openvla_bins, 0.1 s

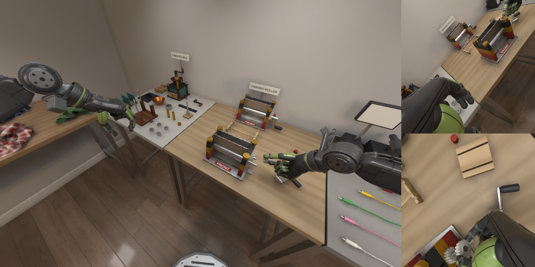R 269 105 553, -78 -4 62, 47 61 64, 14, tips 17 26 124, 16 65 125, 6 45 62, -10 43 56, -22 42 51. L -273 -14 485, 0 74 67, -82 39 -42, 36, tips 15 -21 125, 24 -72 125, 6 -73 126, -10 -41 66, -21 -39 60. Base. Camera 549, 0 -74 -67

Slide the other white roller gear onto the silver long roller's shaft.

126 133 127 133 122 138 0 128 128 128 128 128 128 128 128 128 128 128 128 128 128 128 128 128 128 128 128 128 97 128 128 128 128 128 128 128 128 128 128 128 128 128 128 128 128 128 128
